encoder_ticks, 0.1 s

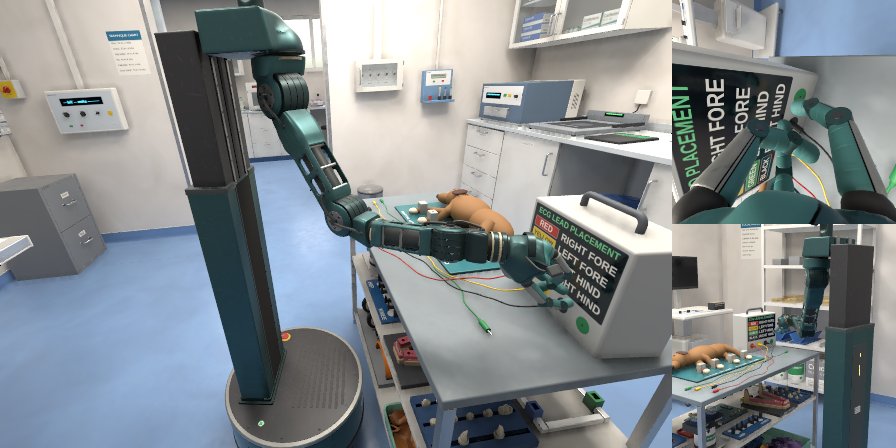R joints 38 29 69 -105 24 -65, 665 -322 128, 78 -10 -62, -58 27 -77, 27, tips 0 30 107, 16 9 153, -15 9 153. Torso joints 622. Base. Camera 266 -830 518, -8 91 -42, 100 6 -5
2475,2374,2837,853,2319,1314,27,0,30,107,16,9,153,-15,9,153,622,0,0,2048

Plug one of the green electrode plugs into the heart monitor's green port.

2459,2346,2863,893,2201,1280,28,0,29,107,16,10,153,-16,9,153,622,0,0,2048
